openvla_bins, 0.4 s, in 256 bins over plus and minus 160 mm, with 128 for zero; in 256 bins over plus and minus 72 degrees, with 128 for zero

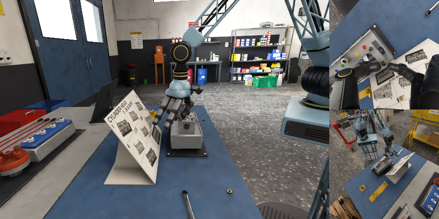R 70 39 754, 3 94 33, -69 26 -68, 14, tips 0 -20 158, 30 123 158, 0 18 160, -30 125 157. Base. Camera 465, -3 -94 -33

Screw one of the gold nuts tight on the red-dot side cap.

128 128 128 126 59 104 25 128 128 128 128 128 128 128 128 128 128 128 128 128 128 128
